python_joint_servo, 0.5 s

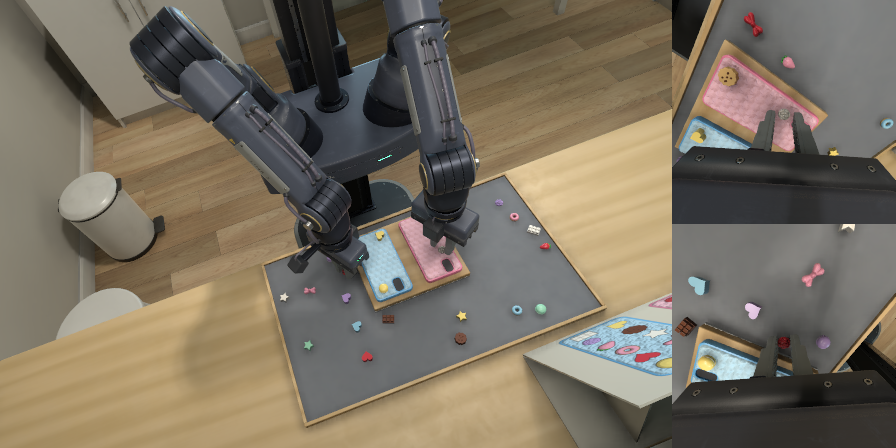R joints -12 38 0 109 -30 42 95, 433 -127 37, 0 1 -100, -85 -52 0, 16. L joints -47 50 -39 95 13 49 129, 473 66 67, 0 0 -100, 85 52 0, 22. Torso joints 496. Base. Camera 880 -155 846, -57 5 -82, 31 94 -16
right.servo_j([-0.211, 0.661, 0.005, 1.898, -0.526, 0.728, 1.662])
right.gripper.move(0.016)
left.servo_j([-0.813, 0.874, -0.687, 1.667, 0.235, 0.856, 2.252])
left.gripper.move(0.022)
torso.move(0.496)
base.move(0.000, 0.000, 0.000)

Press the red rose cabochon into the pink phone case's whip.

right.servo_j([-0.238, 0.621, 0.178, 1.875, -0.562, 0.879, 1.280])
right.gripper.move(0.013)
left.servo_j([-0.676, 0.786, -0.662, 1.643, 0.136, 0.895, 1.953])
